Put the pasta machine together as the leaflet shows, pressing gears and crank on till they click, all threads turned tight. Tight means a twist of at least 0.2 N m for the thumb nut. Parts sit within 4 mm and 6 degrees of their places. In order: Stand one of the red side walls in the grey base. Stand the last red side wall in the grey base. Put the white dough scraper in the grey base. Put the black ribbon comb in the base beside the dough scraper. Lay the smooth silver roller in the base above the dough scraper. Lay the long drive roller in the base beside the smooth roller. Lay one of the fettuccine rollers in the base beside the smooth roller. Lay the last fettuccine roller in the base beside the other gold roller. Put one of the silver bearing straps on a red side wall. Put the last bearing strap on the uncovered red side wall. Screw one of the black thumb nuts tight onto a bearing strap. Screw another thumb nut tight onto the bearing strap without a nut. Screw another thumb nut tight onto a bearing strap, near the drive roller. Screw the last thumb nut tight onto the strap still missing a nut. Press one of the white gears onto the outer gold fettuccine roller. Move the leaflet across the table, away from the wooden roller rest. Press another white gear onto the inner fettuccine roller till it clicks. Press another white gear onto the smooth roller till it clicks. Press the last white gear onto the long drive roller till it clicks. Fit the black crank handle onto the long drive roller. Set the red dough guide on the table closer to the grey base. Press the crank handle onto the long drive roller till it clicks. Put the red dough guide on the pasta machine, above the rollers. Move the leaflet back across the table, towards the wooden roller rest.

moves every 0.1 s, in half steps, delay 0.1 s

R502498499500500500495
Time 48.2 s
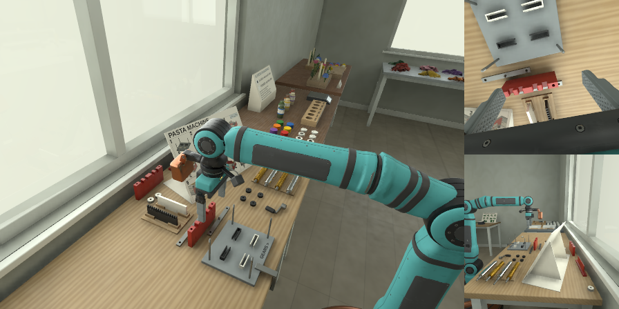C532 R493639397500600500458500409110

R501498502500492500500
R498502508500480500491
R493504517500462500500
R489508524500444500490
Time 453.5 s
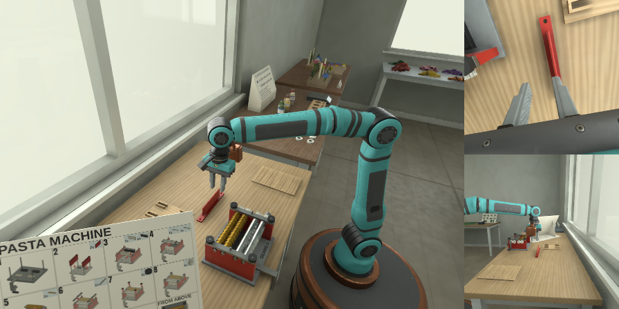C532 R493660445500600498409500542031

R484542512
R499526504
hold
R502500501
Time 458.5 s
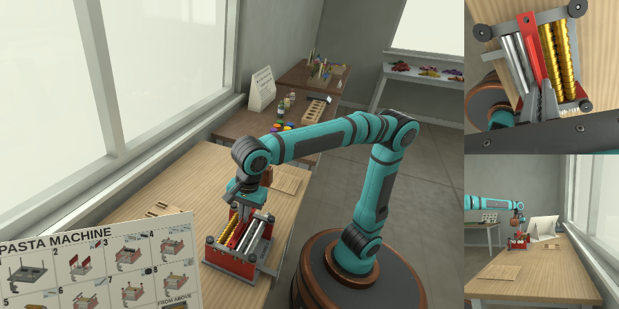C532 R517649396500600500409500542003

R501508502
R501508502
R504508501
R504506501
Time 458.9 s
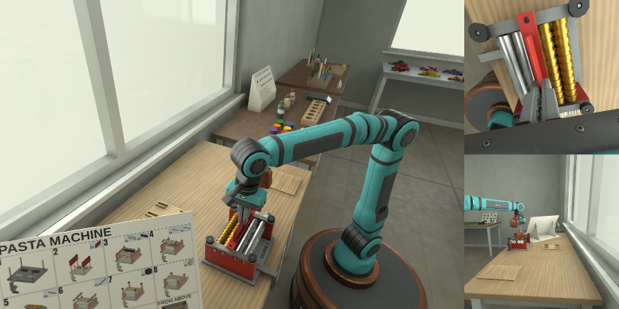C532 R517652396500600500409500542003

R504508501
R502508501
R502508501
R502506501
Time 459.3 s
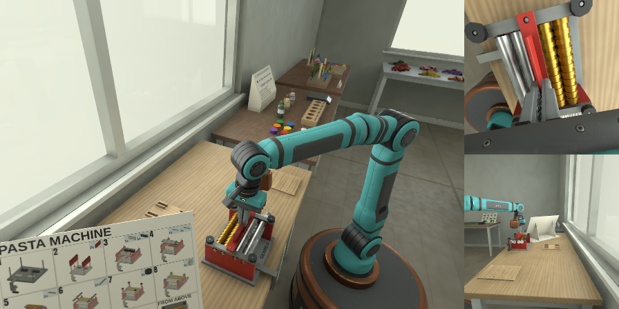C532 R517653396500600500409500542003

R504504501
hold
hold
R502500501499500502513
hold
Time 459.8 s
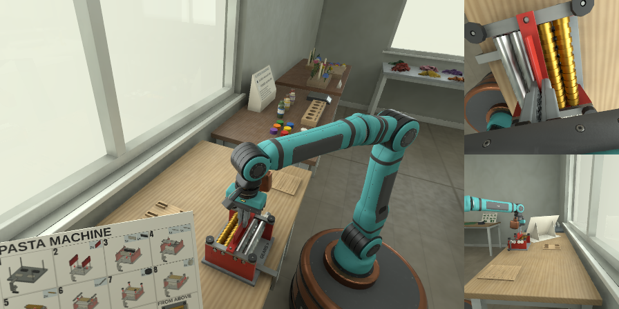C532 R517654396500600500409500543003

hold
hold
R502494501
R504478501
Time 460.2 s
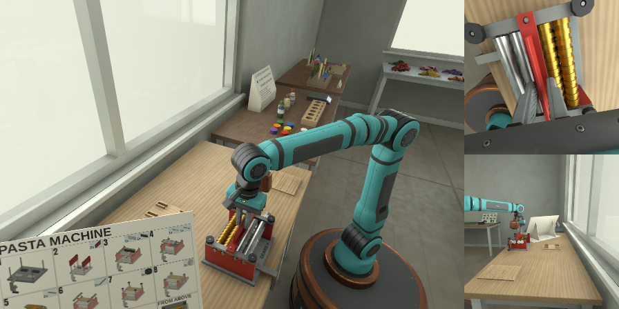C532 R517655396499600500409499542016

R504460501
R504446501500498500500
R498438499500496500500
R485426494497486503500
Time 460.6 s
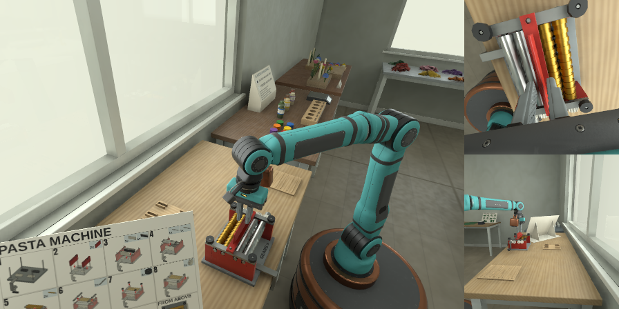C532 R517648396499600500409499542016

R468414487491472508504
R449416481487454515500
R432428474486440521500
R423446472487432525500
